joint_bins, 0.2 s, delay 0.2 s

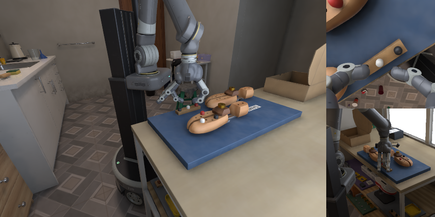R joints 27 9 -12 130 -10 48 118, 365 -239 68, 0 0 -100, -99 -14 0, 35, tips 0 -30 158, 30 125 157, 0 28 160, -30 125 156. Torso joints 652. Base. Camera 497 -854 343, -34 83 -43, 93 36 -5

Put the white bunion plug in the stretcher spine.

128 132 128 130 131 122 128 45 128 130 129 128 128 129 128 126 128 128 128 127 128 128 128 128
